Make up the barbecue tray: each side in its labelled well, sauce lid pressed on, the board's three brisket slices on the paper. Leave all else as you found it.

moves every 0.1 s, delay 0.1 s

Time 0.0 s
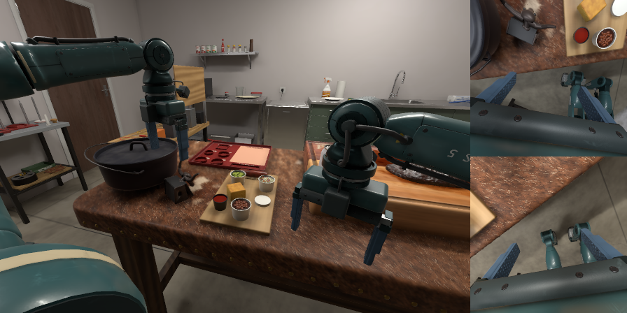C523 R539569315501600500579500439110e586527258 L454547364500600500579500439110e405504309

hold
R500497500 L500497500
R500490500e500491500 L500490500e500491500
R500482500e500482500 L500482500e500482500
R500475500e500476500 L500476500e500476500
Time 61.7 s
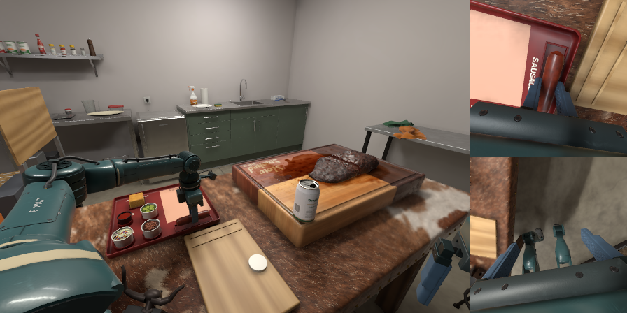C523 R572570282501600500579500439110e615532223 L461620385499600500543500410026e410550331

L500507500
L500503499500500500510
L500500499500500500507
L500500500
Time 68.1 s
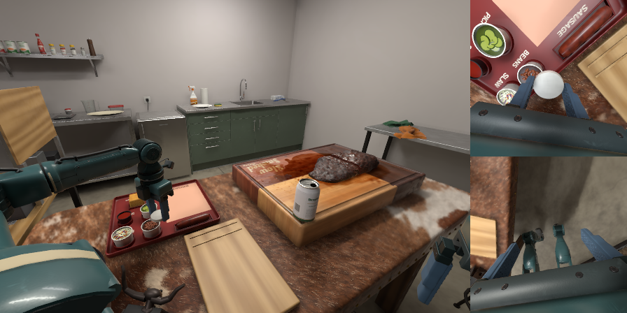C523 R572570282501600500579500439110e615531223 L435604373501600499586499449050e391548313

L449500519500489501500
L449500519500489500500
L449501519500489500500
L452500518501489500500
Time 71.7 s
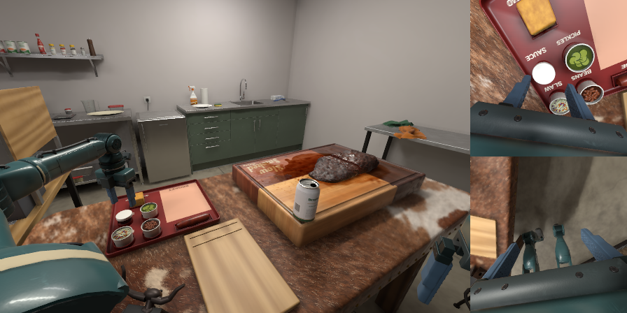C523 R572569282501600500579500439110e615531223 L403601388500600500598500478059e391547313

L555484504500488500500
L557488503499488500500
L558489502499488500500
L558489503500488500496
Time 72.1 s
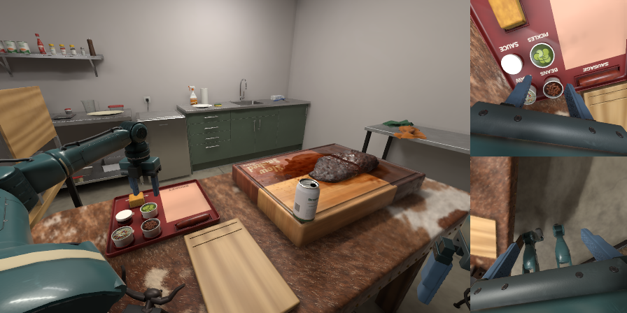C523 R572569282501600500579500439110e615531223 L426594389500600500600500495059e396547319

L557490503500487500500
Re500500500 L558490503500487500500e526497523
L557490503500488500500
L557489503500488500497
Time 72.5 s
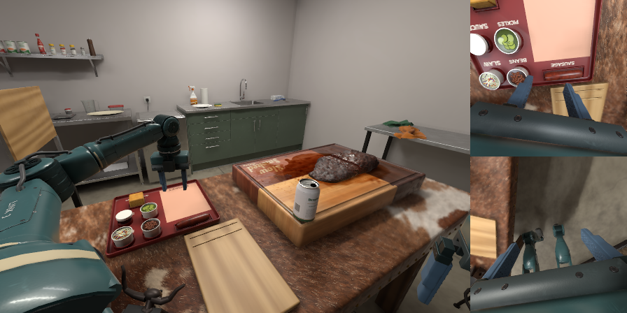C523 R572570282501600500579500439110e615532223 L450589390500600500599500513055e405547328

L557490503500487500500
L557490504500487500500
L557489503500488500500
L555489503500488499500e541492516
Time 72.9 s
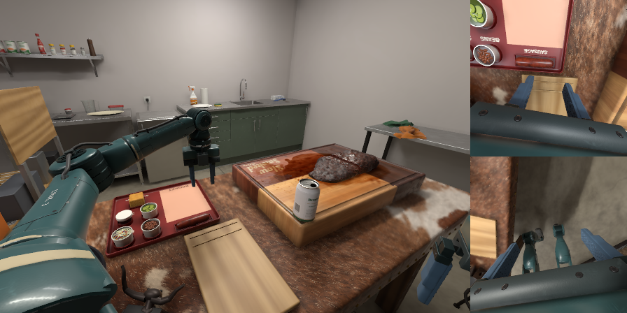C523 R572570282501600500579500439110e615532223 L474585391499600500595501531052e420546337

L544492502500491499500
L530495502500494500497
L516498501500496500497
hold
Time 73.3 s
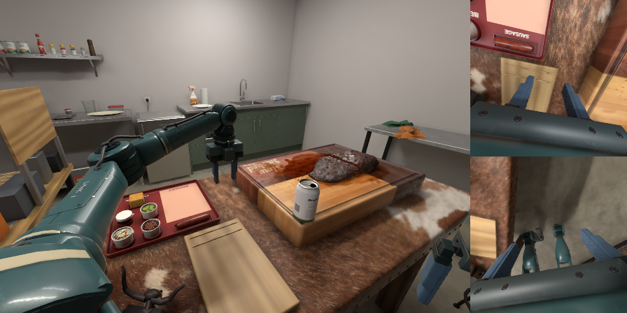C523 R572570282501600500579500439110e615532223 L490582391500600499591501542049e435544342

hold
L499500500
hold
hold
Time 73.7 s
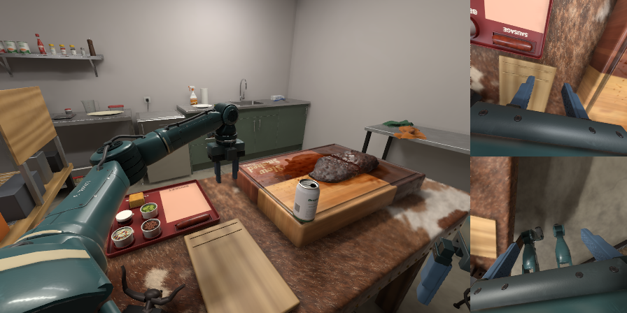C523 R572570282501600500579500439110e615532223 L491582391500600500590500543049e436544342

B502499500
B506497500
B513493500
B521489500
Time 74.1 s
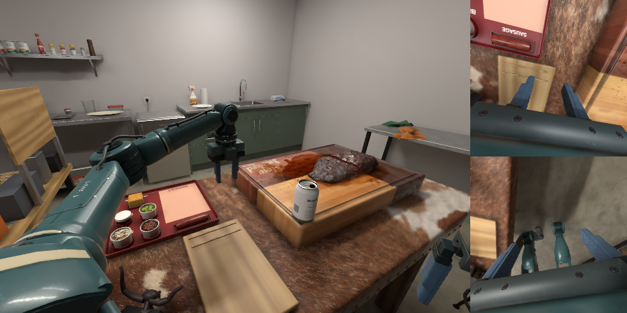C523 R572570282501600500579500439110e615532223 L491582391500600500590500543049e436544342

B528486500
B535483500
B541479500
B547476500
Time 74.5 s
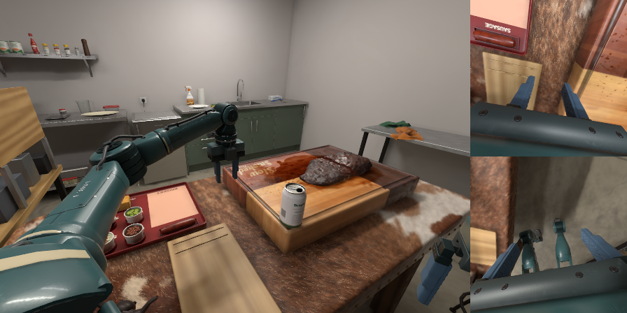C523 R572570282501600500579499439110e613532222 L491582391500600500590500543049e434544341

B551474500
B555472500
B559470501
B562468501
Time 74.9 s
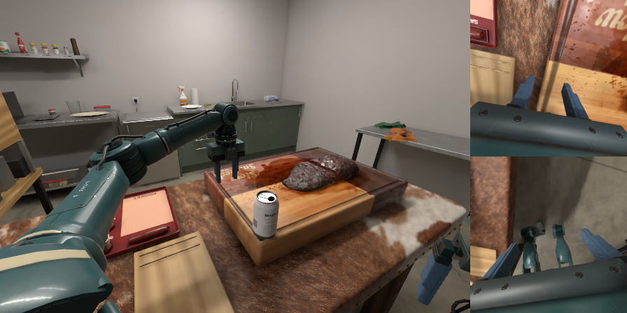C523 R572570282501600500579500439110e612532222 L491582391500600500590500543049e433544341

B564467500
B566467500
B567467500
B567466500
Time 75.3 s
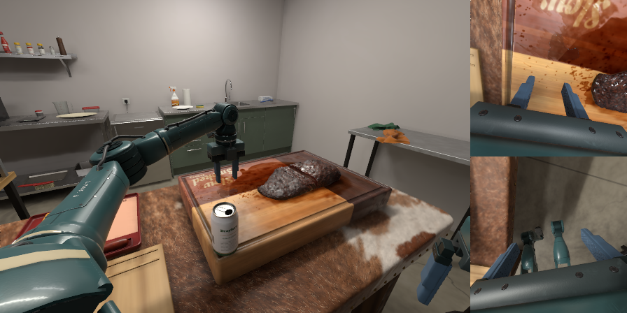C523 R572570282501600500579500439110e612532221 L491582391500600500590500543049e433544340

B565466500
B563468500
B560469500
B557471500
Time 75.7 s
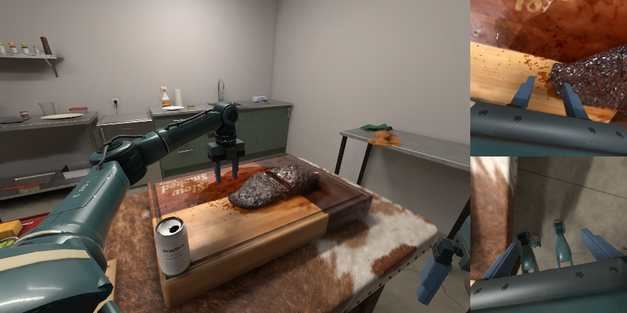C523 R572570282501600500579500439110e615532223 L490582391500600500590500543049e436544342

B554473500
B548476500
B542479500
B537481501
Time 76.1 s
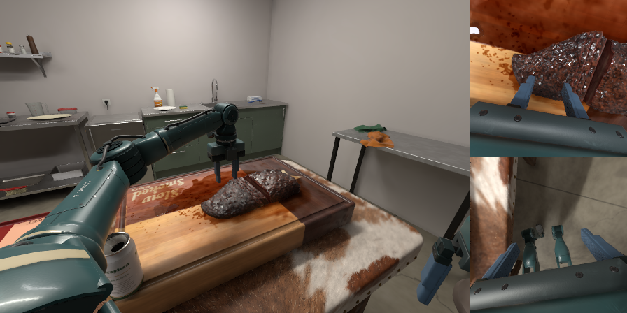C523 R572570282500600500579500439110e613532222 L490582391500600500590500543049e433544341

B530484500
B524488500
B517492500
B509495500
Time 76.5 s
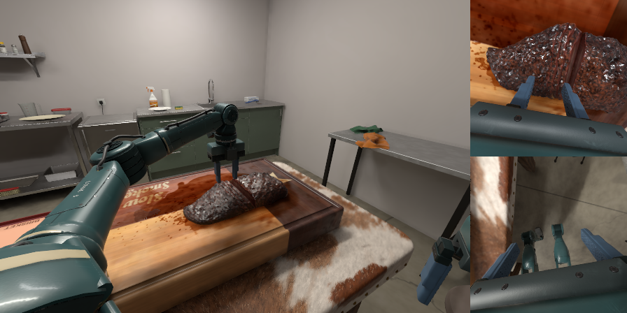C523 R572570282500600500579500439110e614532223 L490582391500600500590500543049e435544342

hold
hold
hold
hold
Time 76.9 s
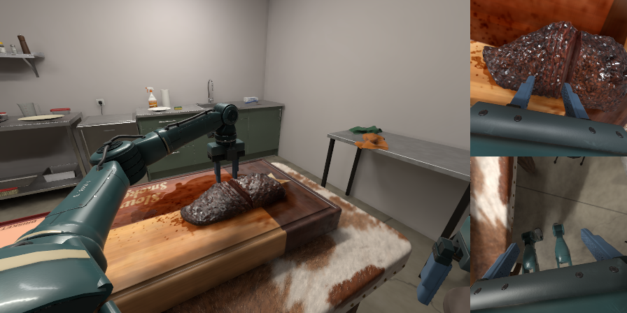C523 R572570282501600500579500439110e615532223 L491582391500600500590500543049e436544342

hold
hold
hold
L500507506500498500500
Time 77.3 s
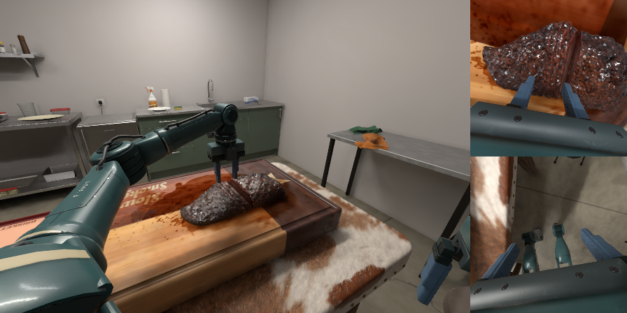C523 R572570282501600500579500439110e615532223 L491582391500600500590500543049e436544342

L501514511500495500500
L501520514500494500500
L500522513501495500500
L500521508501497500500
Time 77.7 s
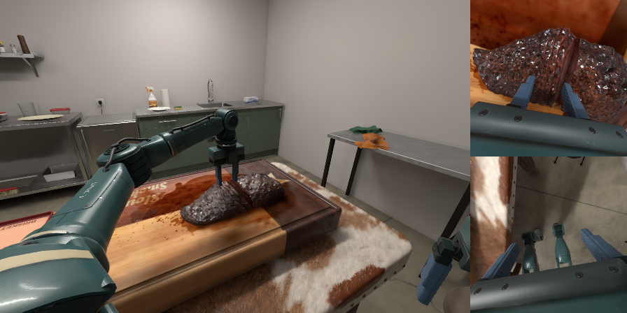C523 R572570282501600500579500439110e615532223 L491588396500600499587500549049e438545343

L500518503
L500516500
L500515500
L500515500
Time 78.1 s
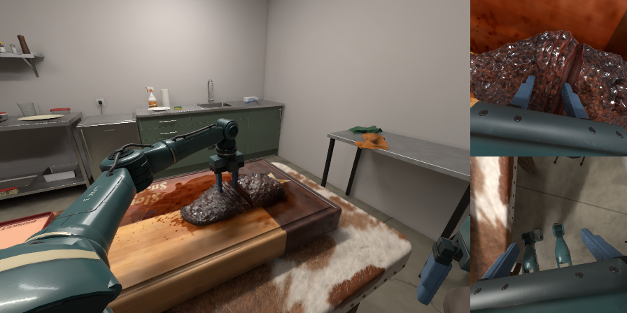C523 R572570282501600500579500439110e615532223 L491596397500600500587500550049e439549343

L500516500
L502515502
L505512504499500500496
L508510506
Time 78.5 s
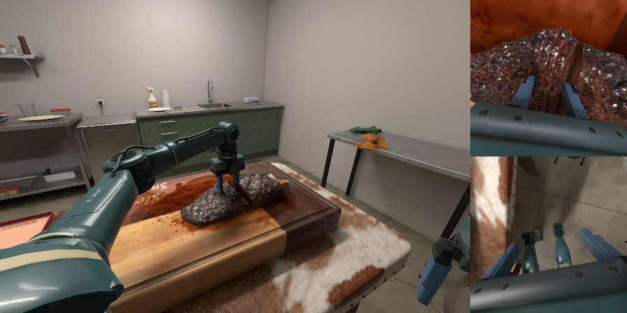C522 R572570282501600500579500439110e615532224 L492597398499600500586501550046e441550344

L511508507500500499495
L514506509
L516504510501500498497
L518503510502501498500
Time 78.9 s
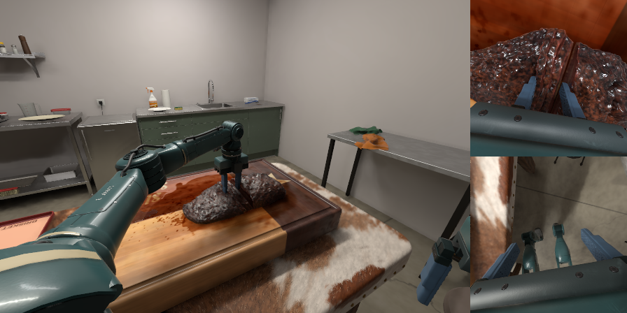C522 R572570282501600500579500439110e615532223 L496598401499600499586502551037e448549344

L516501508502501498505
L512499504
L507500502500501499515
L502501499
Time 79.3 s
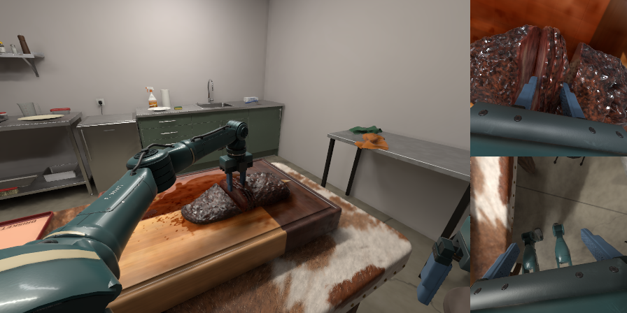C523 R572570282501600500579500439110e615532223 L499597402499600500586501550049e452549344

L499502497
L497506496
L498510497500500499494
L498510498
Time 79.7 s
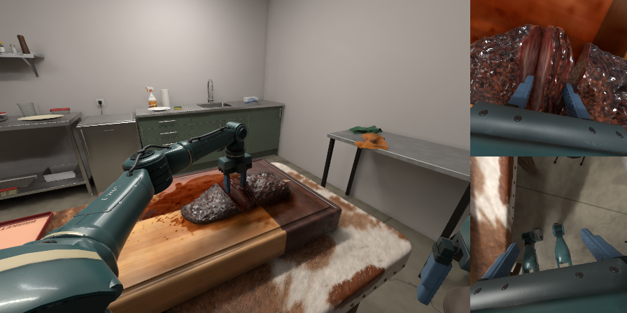C523 R572570282501600500579500439110e615532223 L498599401500600500587500550053e449550344

L498507499500500500500
L498503499
hold
hold
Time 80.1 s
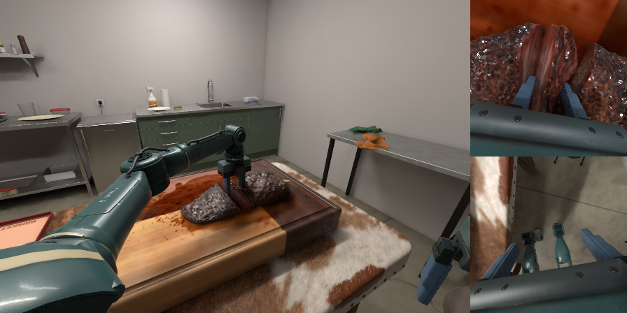C523 R572570282501600500579500439110e615532223 L497601401501600500587499550047e447551344

L498501500500500501466
hold
L499501500
hold
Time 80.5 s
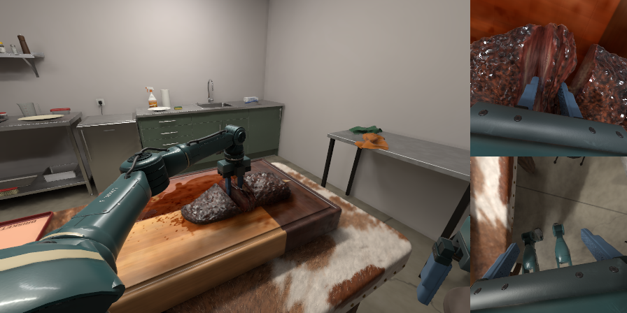C523 R572570282501600500579500439110e615532223 L497601401500600500587500550031e447551344

hold
hold
hold
hold
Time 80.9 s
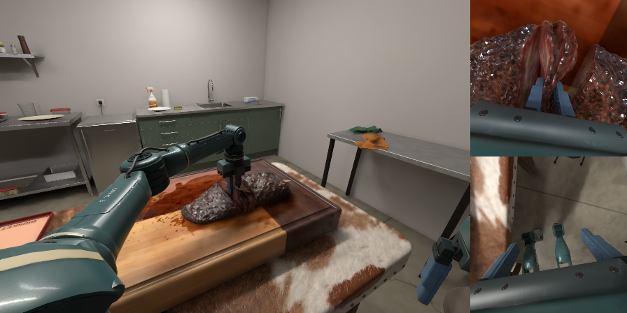C523 R572570282501600500579500439110e615532223 L497601401500600500586500550020e447551344

hold
hold
hold
hold
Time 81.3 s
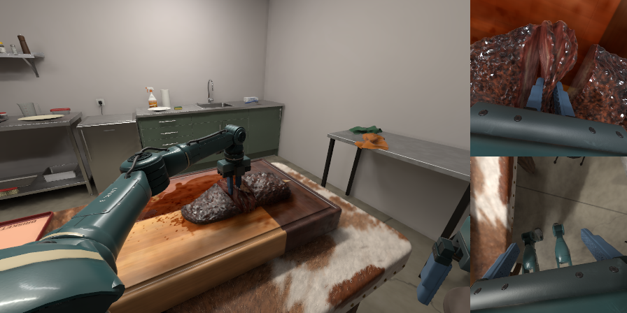C523 R572570282501600500579500439110e615532223 L497601401500600500586500550019e448551344

hold
hold
hold
hold
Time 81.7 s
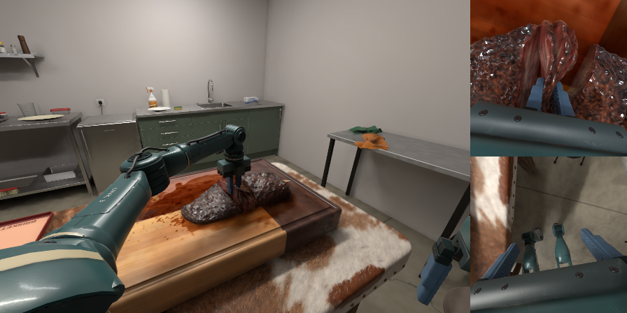C523 R572570282501600500579500439110e615532223 L497601401500600500586500550019e448551344

L501502500500500499504
hold
L501503501500500500490
hold
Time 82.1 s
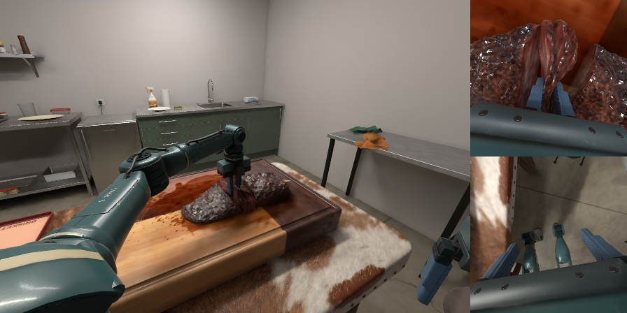C523 R572570282501600500579500439110e615532223 L497601401500600500586500550018e447551344

L501502500500500500494
hold
hold
hold
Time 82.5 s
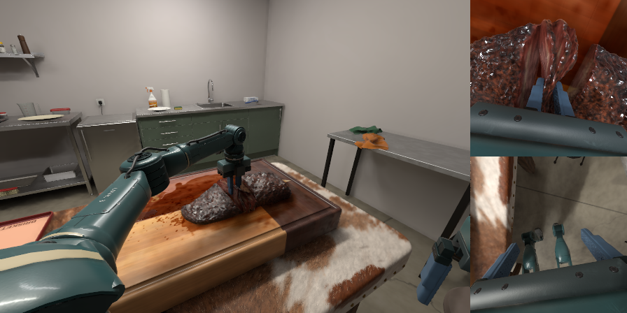C523 R572570282501600500579500439110e615532223 L497601401500600500586500551019e447551344

hold
L500503501500500500504
hold
hold
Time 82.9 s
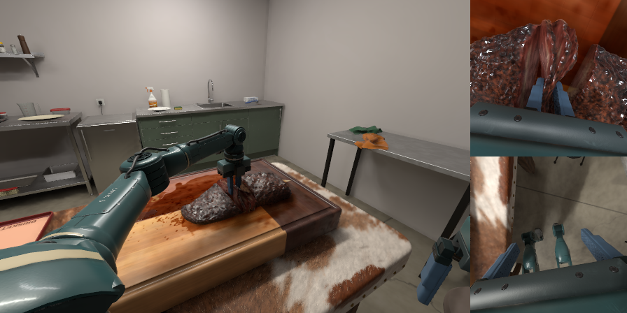C523 R572570282501600500579500439110e615532223 L497601401500600500586500551019e447551344

hold
hold
L501502500
hold
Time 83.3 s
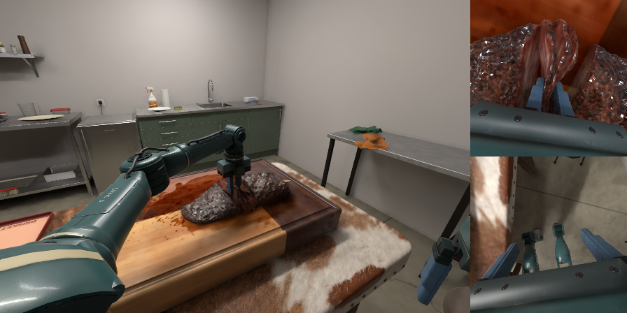C523 R572570282501600500579500439110e615532223 L497601401500600500586500551019e447551344

hold
hold
hold
hold
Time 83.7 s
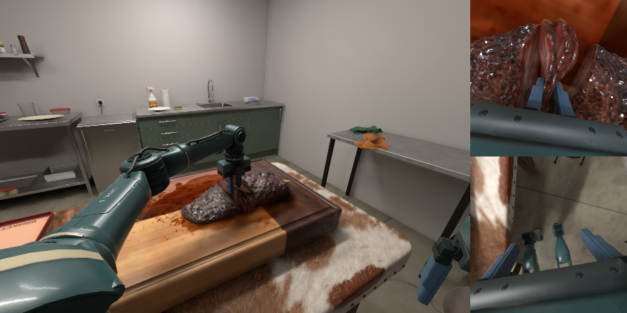C523 R572570282501600500579500439110e615532223 L497601401500600500586500551019e447551344

hold
hold
hold
hold
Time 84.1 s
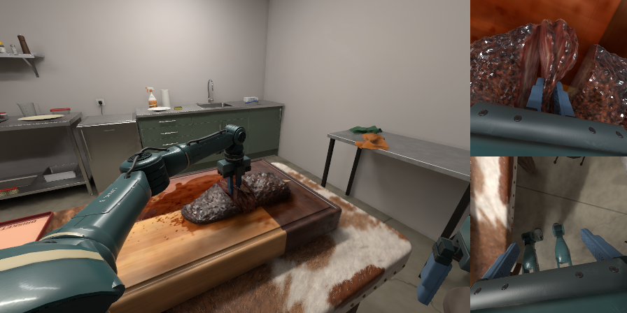C523 R572570282501600500579500439110e615532223 L497601401500600500586500551019e447551344

hold
hold
hold
hold
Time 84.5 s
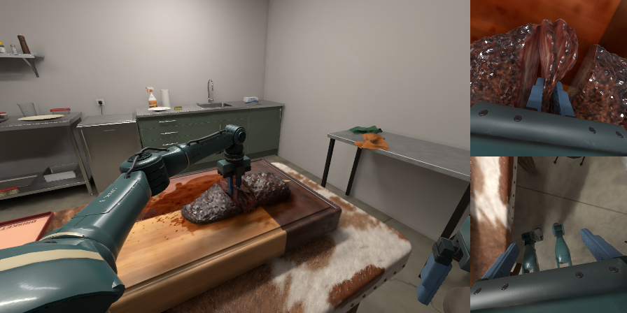C523 R572570282501600500579500439110e615532223 L497601401500600500586500551019e447551344

hold
hold
hold
hold
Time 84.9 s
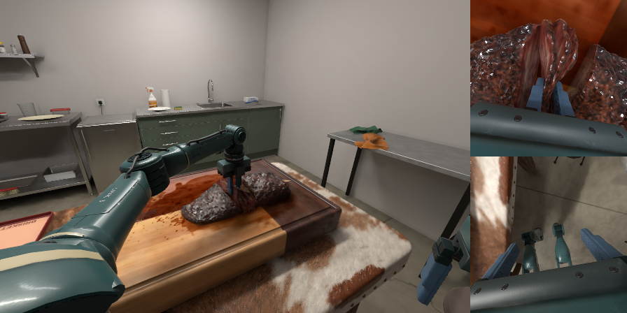C523 R572570282501600500579500439110e615532223 L497601401500600500586500551019e447551344

hold
hold
hold
hold
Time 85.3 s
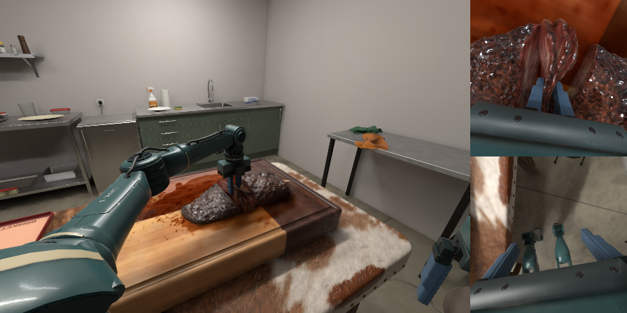C523 R572570282501600500579500439110e615532223 L497601401500600500586500551019e447551344

hold
hold
hold
hold
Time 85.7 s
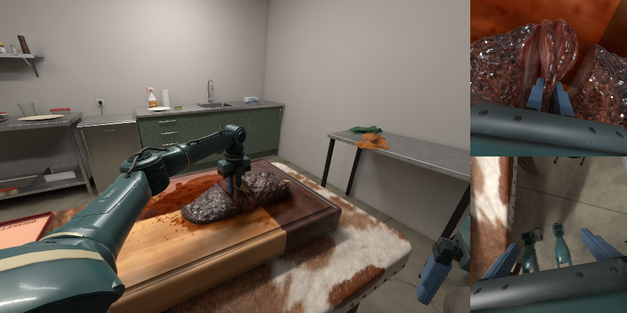C523 R572570282501600500579500439110e615532223 L497601401500600500586500551019e447551344

hold
hold
hold
hold
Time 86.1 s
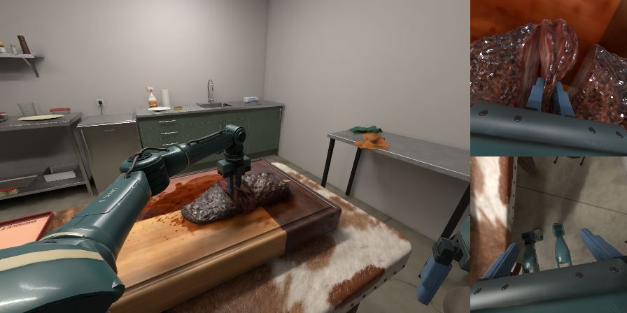C523 R572570282501600500579500439110e615532223 L497601401500600500586500551019e447551344

hold
hold
hold
hold
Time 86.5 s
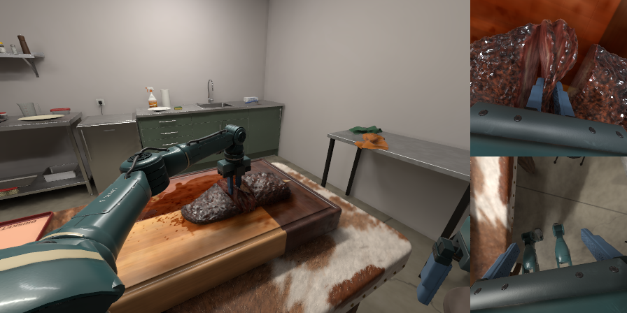C523 R572570282501600500579500439110e615532223 L497601401500600500586500551019e447551344

hold
hold
hold
hold
